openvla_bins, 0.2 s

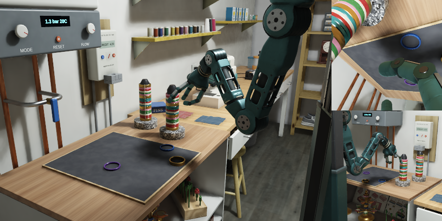R 82 -28 1246, -45 83 32, 2 37 -93, 95, tips 0 -81 152, -2 -1 144, -73 42 153. Base. Camera 523, 0 -96 -30

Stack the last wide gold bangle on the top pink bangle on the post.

126 153 103 131 139 131 165 128 128 128 128 128 128 128 128 128 128 128 128
